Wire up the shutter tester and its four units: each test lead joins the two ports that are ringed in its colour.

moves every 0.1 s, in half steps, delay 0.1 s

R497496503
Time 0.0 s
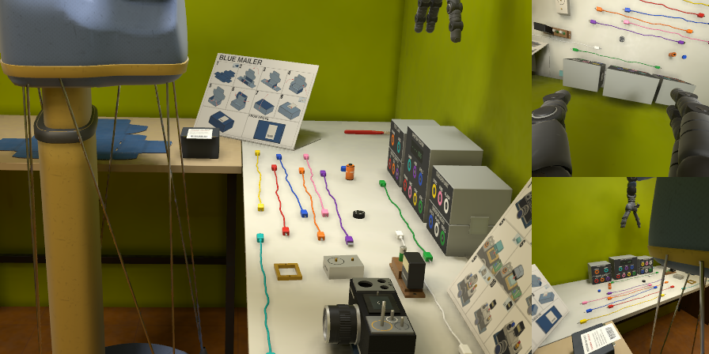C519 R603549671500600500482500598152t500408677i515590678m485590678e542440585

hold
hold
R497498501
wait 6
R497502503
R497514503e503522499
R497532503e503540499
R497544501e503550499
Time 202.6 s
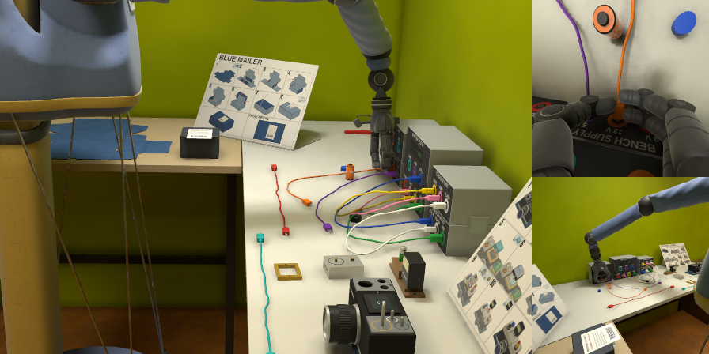C519 R591659745507598479498521598005t500483660i515506659m485514661e544521677

Ri500478485m500476484
hold
R516496502
hold
hold
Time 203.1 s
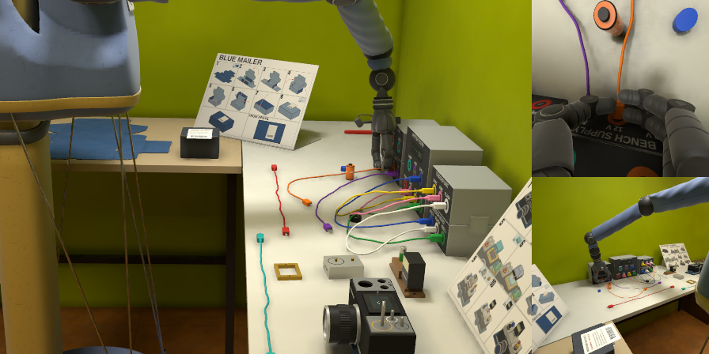C519 R591659745507598479497521598005t500483660i515506659m485514661e544522678

R506496500
R497496501
R496496500
hold
hold
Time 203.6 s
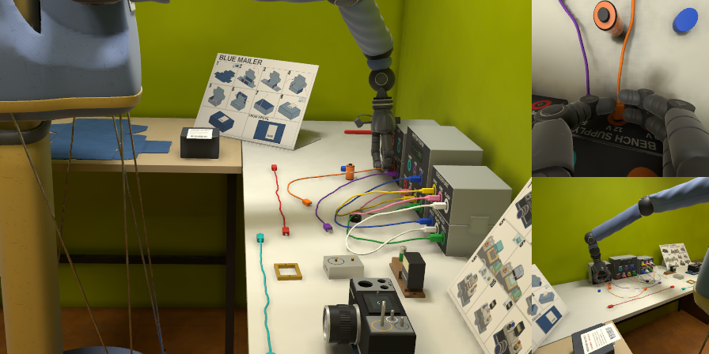C519 R591659745507598479498521598005t500483659i515506659m485514661e544521677

Rt500526481i500481487m500478486
Rt500514490i500495494m500490492
Rt500499498i500511500m500503498
Rt500493500i500516501m500508499
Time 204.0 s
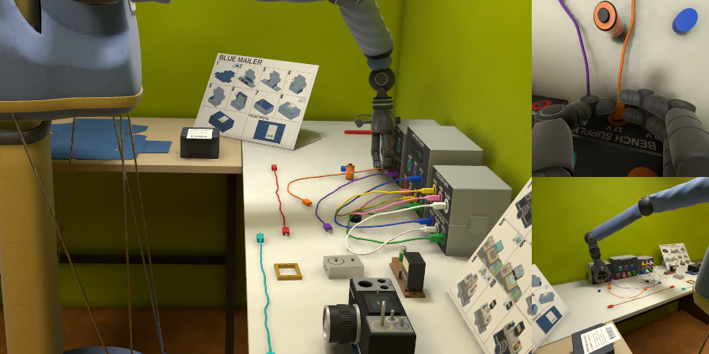C519 R591659745507598479498521598006t500483659i515507659m485515661e544521676

Rt500492501i500516502m500508500
Rt500493500i500510501m500507500
Rt500498499i500503500m500505500
R499498502m500501500
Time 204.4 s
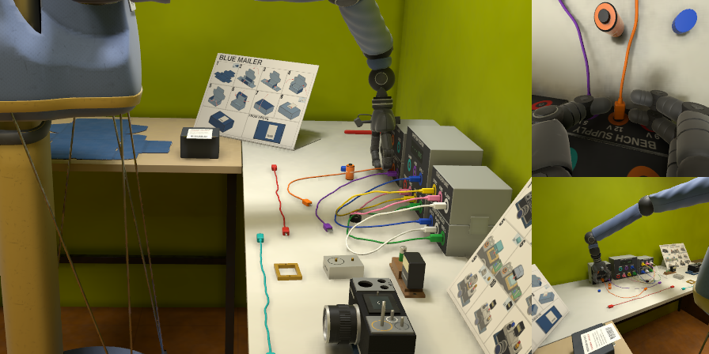C519 R591658745508598479498521598026t500475659i515523660m485524660e544521676

Rt500501500m500499500
Rm500498500
Rm500498500
hold
Rm500498500
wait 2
R498498499
Rm500500501
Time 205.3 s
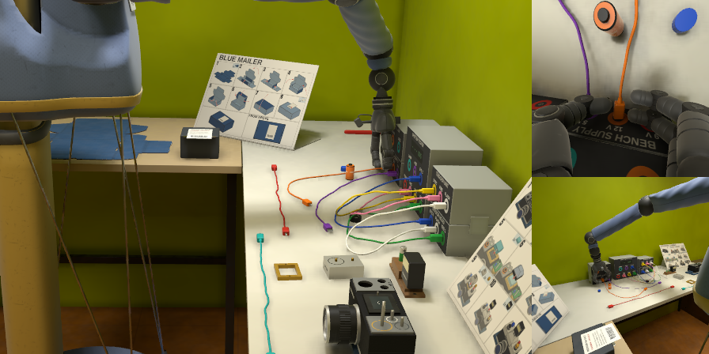C519 R591659745508598479498521598024t500476659i515523660m485522660e544521677

hold
hold
R496480505t500499500m500501500
R489460506
R460446503m500502499e503460486
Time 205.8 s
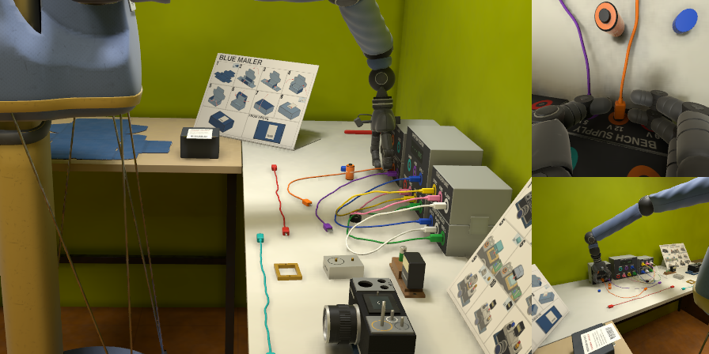C519 R591657745508598479498521598024t500476659i515523660m485522661e544520676

R431440496
R409440474500508500500m500501500e504438458
R396454447502518501500e505440435
R407468415504530501500e508466400
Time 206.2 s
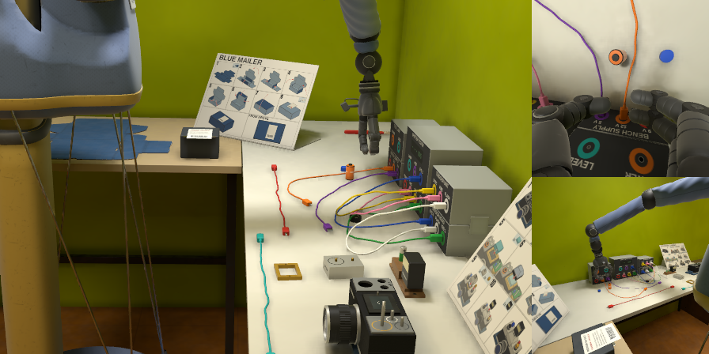C519 R581647744508598480499520598026t500475659i515523660m485524660e545508669

R423484391506540502500e508492378
R434494379506544500500m500499500e503502363
R437494378504546500500
R436494380504546500500
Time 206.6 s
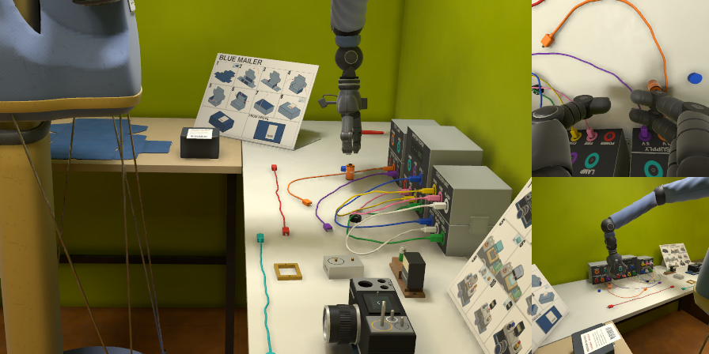C519 R560641721505598483526516595026t500475658i515523660m485524660e546502643

R434496381504546500500e482510363
R435496377503546497500e473508362
R437494378503546497500e465510363
R436496380503546497500e456510362
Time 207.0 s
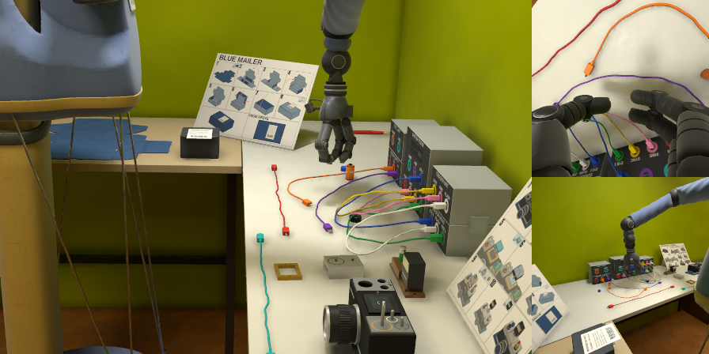C519 R546640694502599486558511581026t500475658i515523660m485523660e542503612

R436494380501546496500e450510368
R436494380501544496500e441508368
R436494381501544496500e431510367
R436494381500544496500e423514370
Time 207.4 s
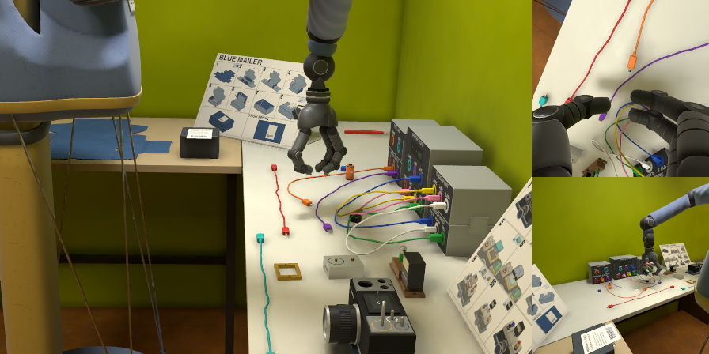C519 R533639667501599489582506557026t500475658i515523660m485523660e531505582

R437496382500544496500e413514372
R444504393500544496500e414520388
R453514414500540496500e425522412
R470524447499530497500e453526446
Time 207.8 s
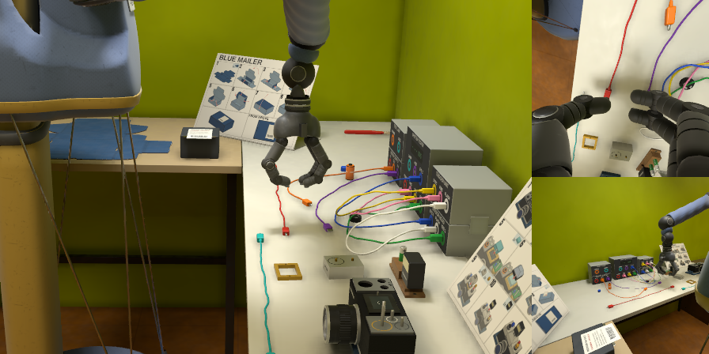C519 R519639642501599490597502526026t500475658i515523660m485523660e513508555

R487528478499518497500e480534479
R497518497498508499500e494528493
R497504501
hold
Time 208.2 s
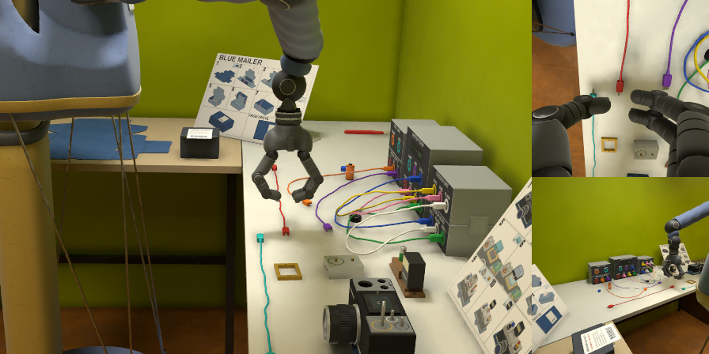C519 R516644634501599489599500510026t500475658i515523660m485523660e507513548

hold
hold
hold
R499498504
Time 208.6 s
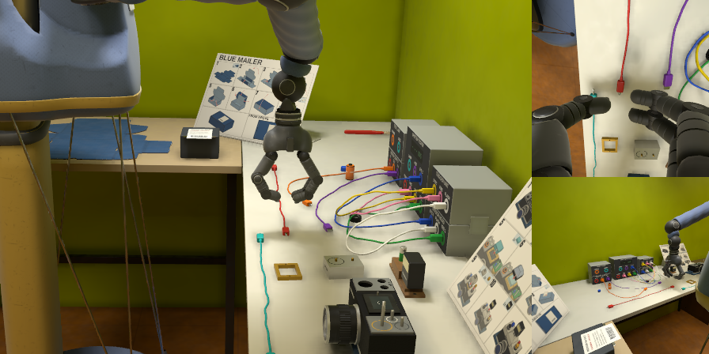C519 R515645634501599489599500510026t500475658i515523660m485523660e506513547

R499498504
R499498504
hold
hold
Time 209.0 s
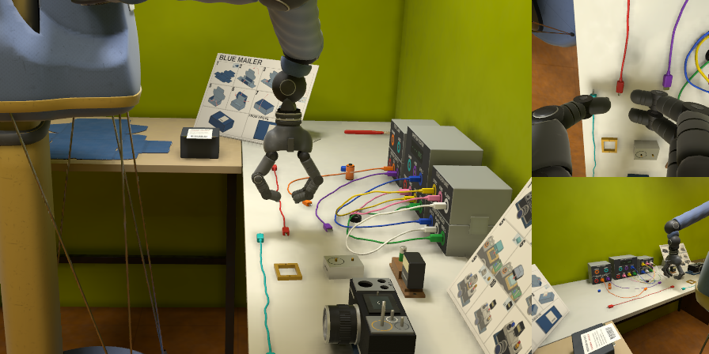C519 R516645634501599489599500510026t500475658i515523660m485523660e507513548

R497510503
R497528503498502499500
R498548506
R498562506
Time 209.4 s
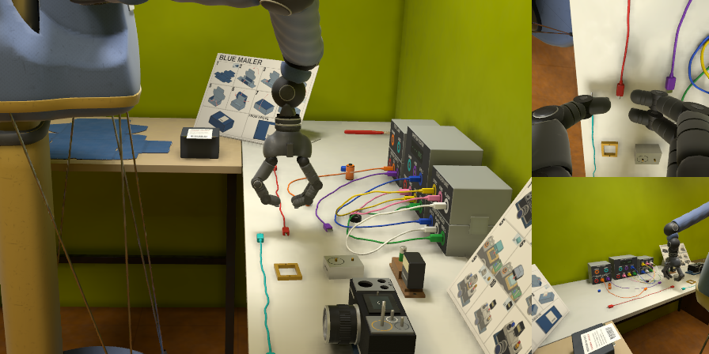C519 R515649635501599488600500509026t500475658i515523660m485523660e508515549

R498562506e510534506
R497552503e504530506
R497536503e501522498
R497524501e498514495
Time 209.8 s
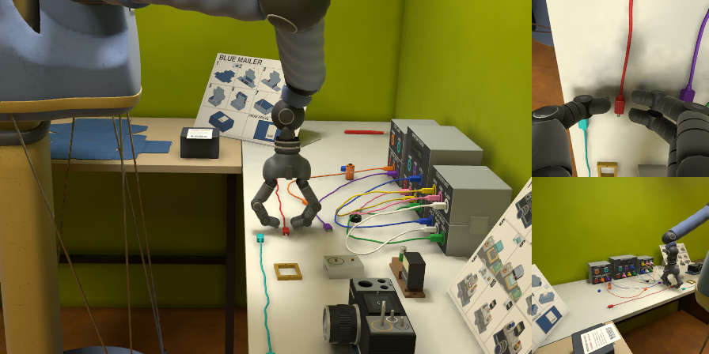C519 R515663635501599488600500509026t500475658i515523660m485523660e512523553

R497510501
Ri500502502
hold
hold
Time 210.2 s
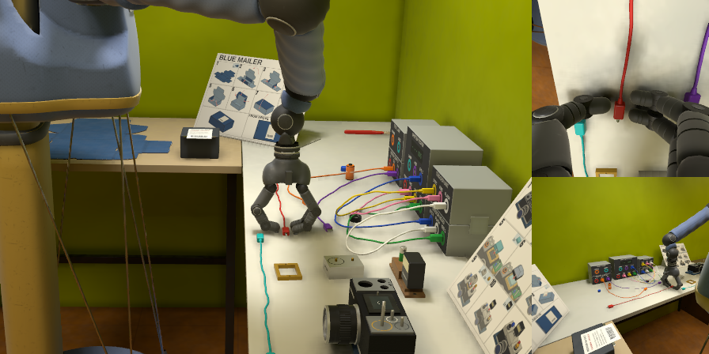C519 R516665635501599489600500509025t500475658i515522658m485523660e512524553

Rt500505501i500497502m500495500
R497500501
Rm500495500
Rt500503500i500497502m500495500
Rt500503500i500497501m500495500
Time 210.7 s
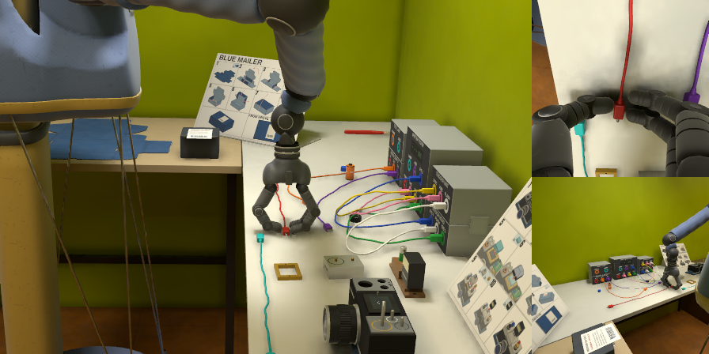C519 R516665636501599489600500509018t500479659i515520659m485519660e512524553

Rt500503500i500496501m500495500
Rt500498500i500497501m500500499
Ri500497501
Ri500497501
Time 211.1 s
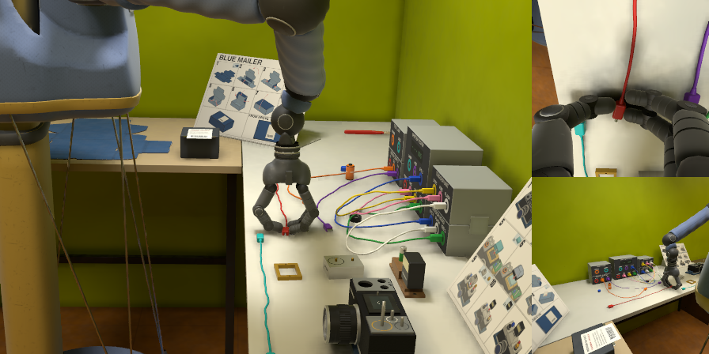C519 R516665636501599489600500509011t500482658i515515659m485515661e512524553

Ri500497502
R496498500i500497502
Ri500497501
Ri500496501
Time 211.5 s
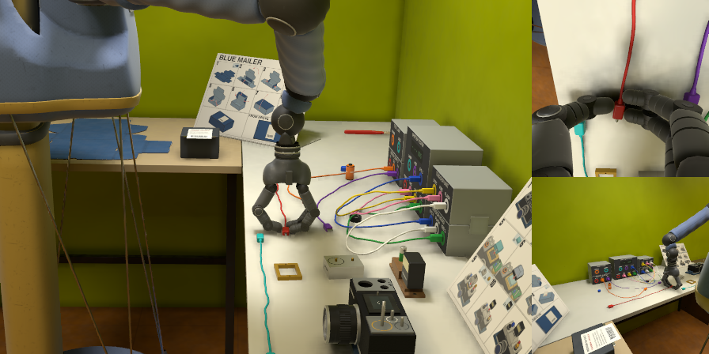C519 R516665636501599489600500509012t500480658i515511659m485516660e512524553

Ri500496501
Ri500496501
Ri500496501
Rt500505499i500499500m500498500
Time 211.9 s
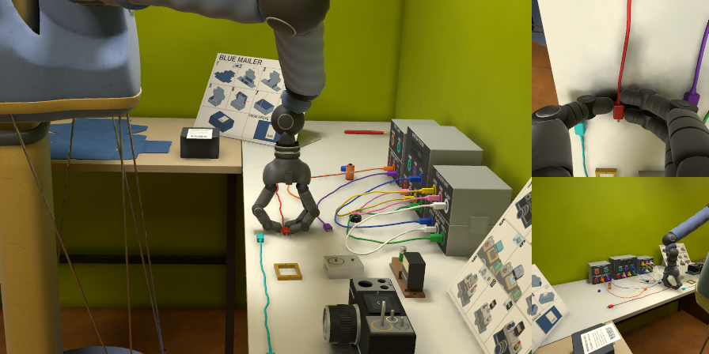C519 R516664636501599489600500509011t500479659i515508659m485516660e512524553

Rt500511495i500495497m500493497
Rt500516492i500491495m500489495
Rt500516491i500489494m500488494
Rt500515492m500488494
